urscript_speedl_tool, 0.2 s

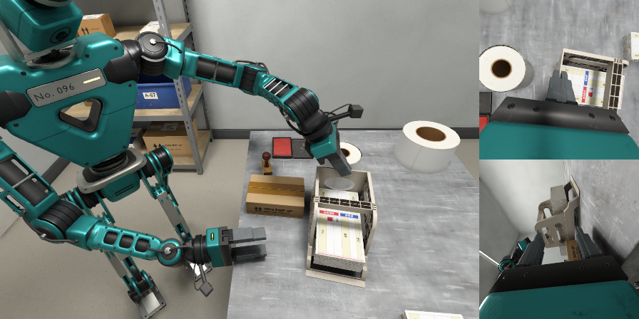R 6 552 335, 100 0 9, 0 100 0, 61. L 226 462 474, 55 82 -14, -25 0 -97, 3. Camera 613, -5 65 76, 100 8 0

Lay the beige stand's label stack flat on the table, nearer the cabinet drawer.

speedl(in_tool([0.000, 0.000, 0.000, 0.00, 0.00, 0.00]), a=5) # right
rq_move(90) # right
speedl(in_tool([0.037, 0.035, 0.025, -0.40, -0.01, 0.57]), a=5) # left
rq_move(255) # left
